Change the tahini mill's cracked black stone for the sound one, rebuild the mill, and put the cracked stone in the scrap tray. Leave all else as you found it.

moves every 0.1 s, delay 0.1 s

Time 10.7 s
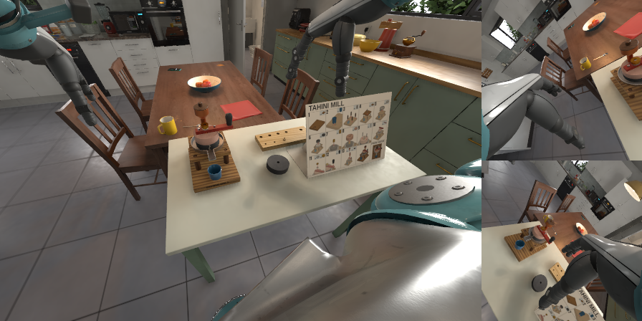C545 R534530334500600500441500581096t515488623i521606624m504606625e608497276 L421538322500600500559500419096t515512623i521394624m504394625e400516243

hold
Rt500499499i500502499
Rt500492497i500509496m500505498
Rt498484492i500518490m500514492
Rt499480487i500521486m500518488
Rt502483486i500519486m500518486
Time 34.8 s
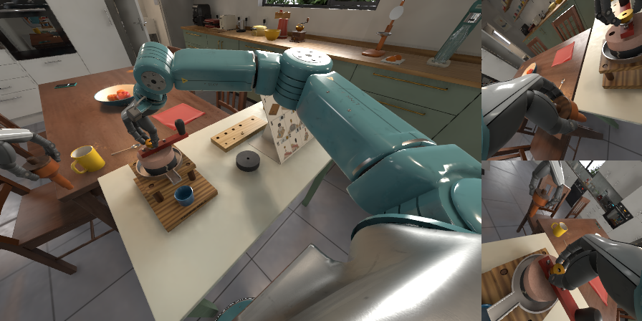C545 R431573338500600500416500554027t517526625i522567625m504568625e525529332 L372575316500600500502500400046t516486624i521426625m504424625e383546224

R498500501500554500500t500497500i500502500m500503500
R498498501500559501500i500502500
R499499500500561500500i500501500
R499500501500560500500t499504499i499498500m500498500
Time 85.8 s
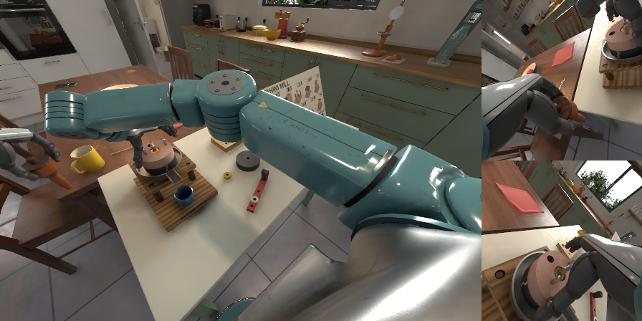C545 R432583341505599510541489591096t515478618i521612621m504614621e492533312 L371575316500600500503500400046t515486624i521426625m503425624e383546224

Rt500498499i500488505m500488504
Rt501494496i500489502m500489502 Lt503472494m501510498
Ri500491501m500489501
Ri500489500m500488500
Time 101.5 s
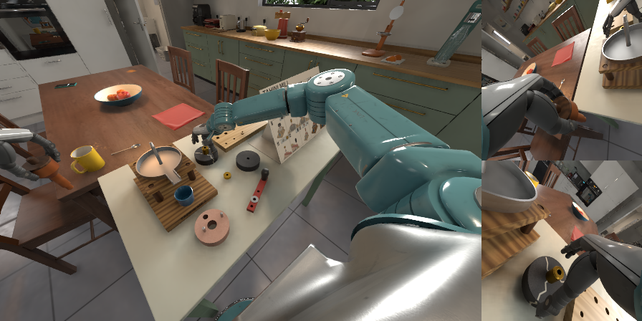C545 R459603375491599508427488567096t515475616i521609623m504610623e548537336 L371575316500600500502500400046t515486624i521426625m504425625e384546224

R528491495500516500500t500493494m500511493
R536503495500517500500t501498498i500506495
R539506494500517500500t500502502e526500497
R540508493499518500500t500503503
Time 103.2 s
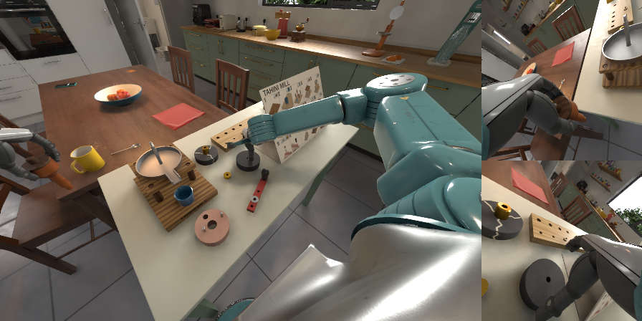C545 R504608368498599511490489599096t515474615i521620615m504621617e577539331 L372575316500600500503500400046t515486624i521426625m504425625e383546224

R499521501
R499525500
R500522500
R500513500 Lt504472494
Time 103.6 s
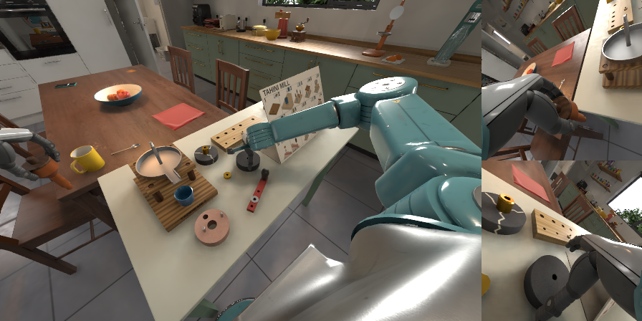C545 R503617368498599512490488599096t515474615i521620615m504621617e574543332 L372575316500600500503500400046t515486624i521426625m504425625e383546224

R500505500500500499500
hold
hold
hold
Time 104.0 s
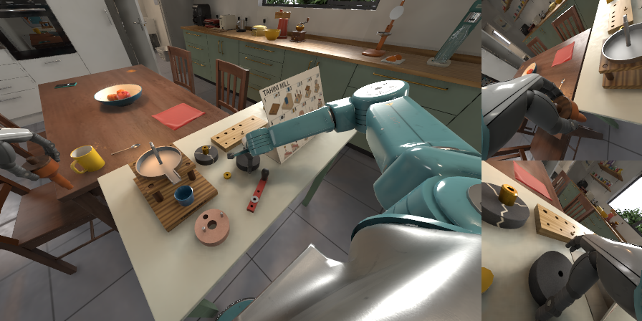C545 R503618368499599511490489599096t515474615i521620615m504621617e573543332 L372575316500600500503500400046t517486624i521426625m504425625e383546224

Rt500503502i500496503m500494504 Lt501472494
Rt500510506i500491507m500488507
Rt500510506i500490507m500487507
Rt500503503i500488507m500488506
Rt501496497i500487505m500489503
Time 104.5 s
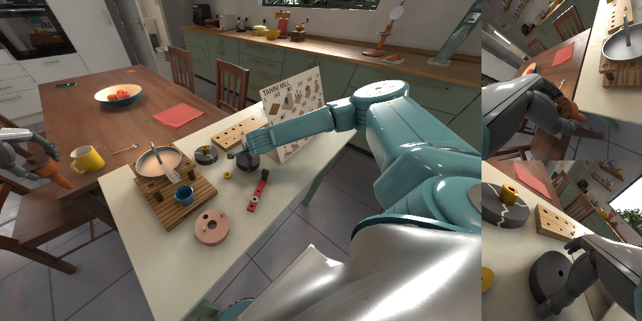C545 R503618368499599511490489599096t514478618i521611621m504609623e573543332 L372575316500600500503500400046t517486624i521426625m504425625e383546225

Ri500487503m500489501
Ri500490501m500488500
Rt500498498i500490500m500488500
Ri500488500m500488500 Lt500472494
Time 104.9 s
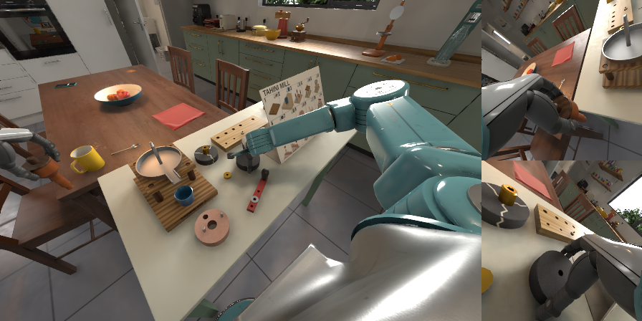C545 R503618368499599512490488599096t515473615i521595625m504593625e573543332 L372575316500600500503500400046t517486624i521426625m504425625e383546224

Rt500499499i500487500m500488500
Rt500498498i500499500m500500499
Rt500507504i500496501m500499500
Rt501523510i500487500m500495499
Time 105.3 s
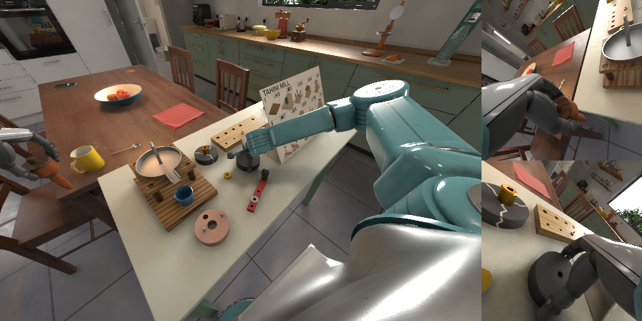C545 R503618368499599512490488599096t515471612i521588625m504588625e573543332 L372575316500600500503500400046t515486624i521426625m504425625e383546224

Rt502535513i499475498m500488499
Rt502534511i499475497m500487498
Ri499474497m500486498
hold
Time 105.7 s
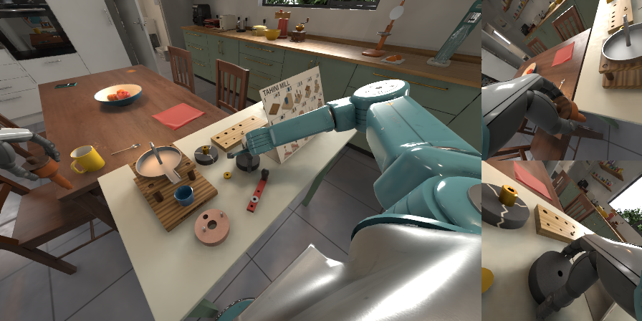C545 R503618368499599511490489599095t516479619i521589626m504589625e574543332 L372575316500600500503500400046t515486624i521426625m504425625e383546224

Ri500471497m501484498
R500501501t499525505
R499499501
R497488500e498493501
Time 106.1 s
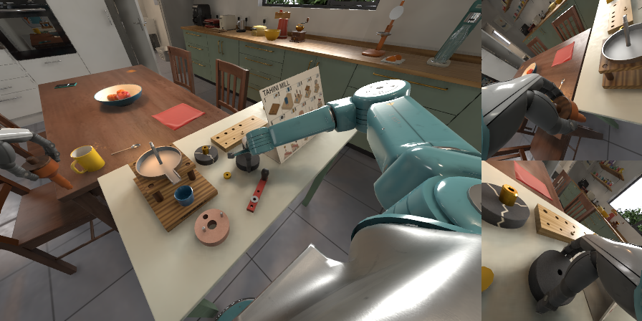C545 R504618368499599511490489599093t517482621i521590626m504590625e574543332 L372575316500600500503500400046t515486624i521426625m504425625e383546224

R491475498e498489501
R478463493e489486504
R467458487t497523505e477483507
R461458486e468482508
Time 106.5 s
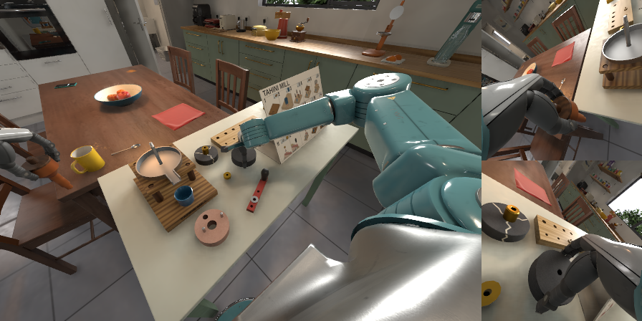C545 R495606365499599511490489599093t517482621i521590626m504590625e568538333 L371575316500600500503500400046t515486624i521426625m504425625e383546224

R460460486e465482507
R461461485t497522504e465483506
R460460485e462480503
R460460485
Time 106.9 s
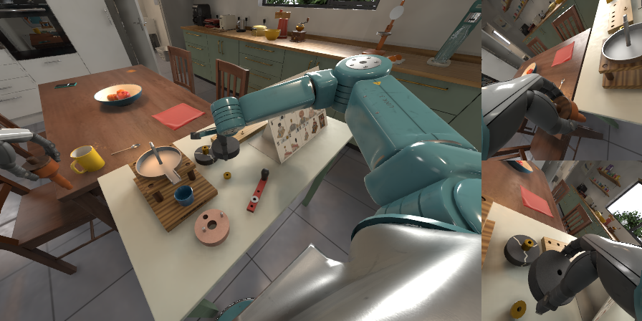C545 R477587358499599511490489599093t517482621i521590626m505591625e554530335 L372575316500600500503500400046t515486624i521426625m504425625e384546224

R460459485
R461462485t496520504i499469497
R460461486
R460462485
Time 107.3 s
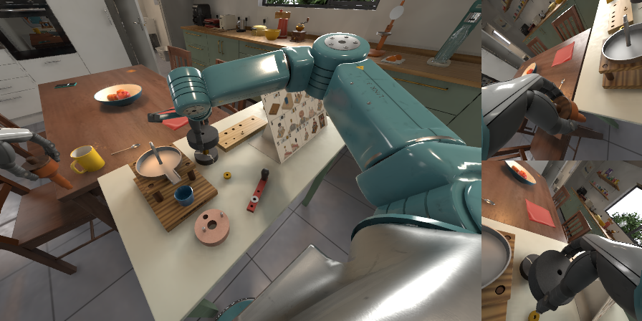C545 R460571352499599511490489599093t517482621i521590626m505591625e537522334 L372575316500600500503500400046t515486624i521426625m504425625e384546224

R460463484
R456471483t495519503m500483498
R453479483
R452489482
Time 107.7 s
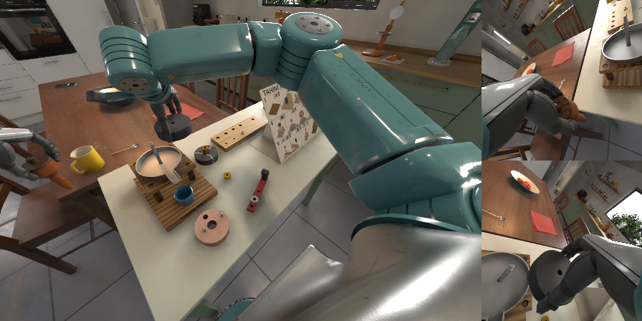C545 R443562346500599511490489599093t516483621i521591626m504591626e519517327 L372575316500600500503500400046t515486624i521426625m504425625e383546224

R457497484
R472507489
R487513495t496517503
R497510500
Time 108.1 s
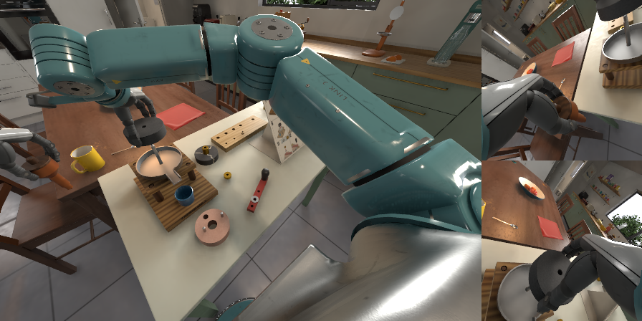C545 R430564341500599511490489599093t515483621i521591626m504591626e506519321 L372575316500600500503500400046t515486624i521426625m504425625e384546224

hold
hold
R501498499
hold
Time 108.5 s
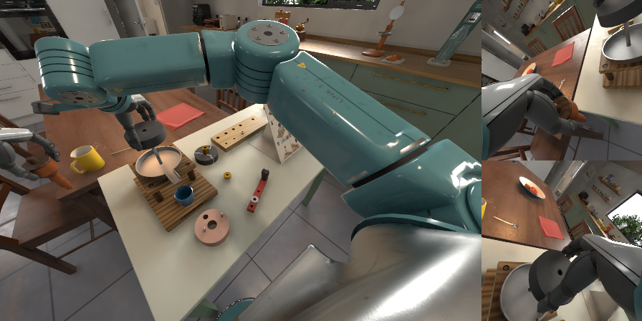C545 R430565341499599512490488599093t515483621i521591626m504591626e506519321 L372575316500600500503500400046t515486624i521426625m504425625e384546224

hold
Rt497517503i499468496m500482498
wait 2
R500499499
R500501499
R500503499
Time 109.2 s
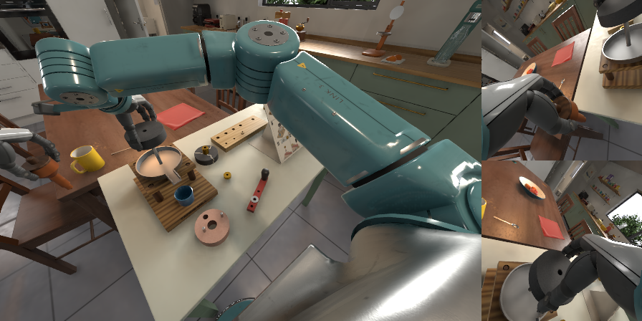C545 R430566341499599512490488599093t515483621i521591626m504591626e506520321 L372575316500600500503500400046t515486624i521426625m504425625e384546224

R500504499501500499500
R500504499
R500503498t498517504i499468497m500483499
R500503499
